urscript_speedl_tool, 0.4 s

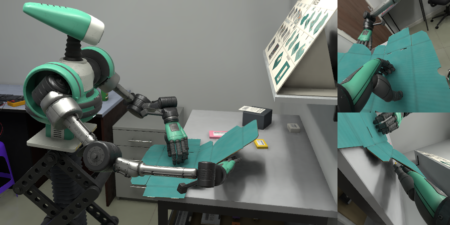R 207 613 1107, 59 77 25, 3 -33 94, 30, tips 55 104 75, 27 144 96, 5 153 103, -17 145 97, -39 121 88. L 12 619 1356, 2 100 -2, -29 3 96, 63, tips 15 -7 124, 21 -86 125, 4 -85 125, -12 -86 121, -28 -88 109. Base. Camera 636, 0 30 95, 100 1 0

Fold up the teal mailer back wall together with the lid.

speedl(in_tool([-0.075, 0.068, -0.066, -0.43, -0.70, -0.60]), a=5) # right
rq_move(175) # right
set_thumb([0.000, 0.000, 0.000]) # right
set_index([0.000, -0.005, 0.005]) # right
set_middle([-0.001, 0.003, -0.002]) # right
set_ring([0.000, 0.000, 0.000]) # right
set_little([0.000, 0.000, 0.000]) # right
speedl(in_tool([0.000, 0.000, 0.000, 0.00, 0.00, 0.00]), a=5) # left
rq_move(92) # left
set_thumb([0.000, 0.000, 0.000]) # left
set_index([0.000, 0.000, 0.000]) # left
set_middle([0.000, -0.003, 0.003]) # left
set_ring([0.000, 0.000, 0.000]) # left
set_little([0.000, 0.000, 0.000]) # left
set_base([0.000, 0.000, 0.000])
